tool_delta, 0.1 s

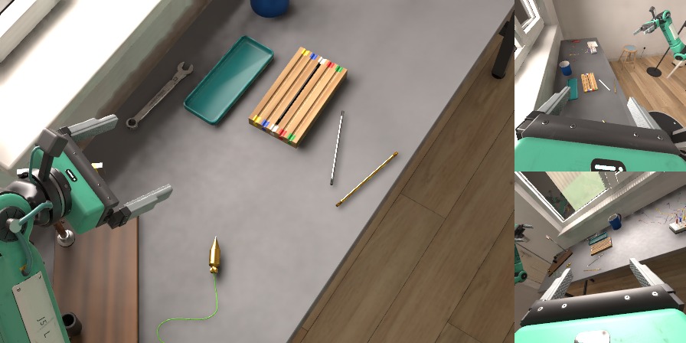R 461 1062 729, -88 36 31, 44 38 82, 110. L -200 962 515, 65 47 60, 61 15 -78, 110. Camera 1335, -4 89 46, 100 4 0

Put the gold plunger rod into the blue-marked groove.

R517493493 L518497491500500500500
